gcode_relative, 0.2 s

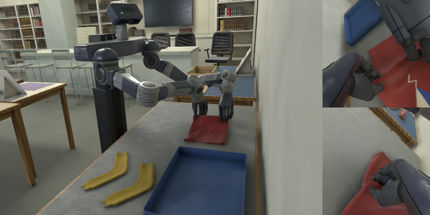R 432 98 74, 0 0 -100, -18 98 0, 1, tips 18 42 122, 24 59 126, 3 57 125, -13 52 122, -28 53 109. L 570 125 75, 0 0 -100, -18 98 0, 2, tips 14 -33 124, 21 -50 126, 3 -51 126, -13 -47 121, -28 -49 109. Base. Camera 934 -1154 599, -48 82 -32, 87 49 -5

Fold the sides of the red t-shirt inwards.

T1 G91 G1 X-0.5 Y4.3 Z18.2 A0.0 B0.0 C0.0 S0.0
T1 M100 (thumb) 0.5 1.5 -0.3
T2 G91 G1 X0.7 Y4.9 Z18.2 A0.0 B0.0 C0.0 S0.0
